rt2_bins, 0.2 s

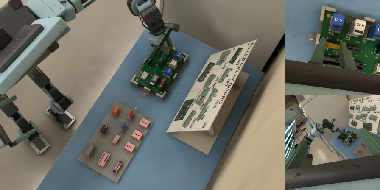R 416 -124 402, 20 98 -7, 93 -21 -30, 110. L 489 525 69, 43 9 -90, 22 -98 0, 28. Base. Camera 989 -194 1591, -26 29 -92, 74 68 0

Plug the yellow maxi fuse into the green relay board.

0 128 128 128 128 128 128 0 128 127 122 128 128 128 211 128 128 128
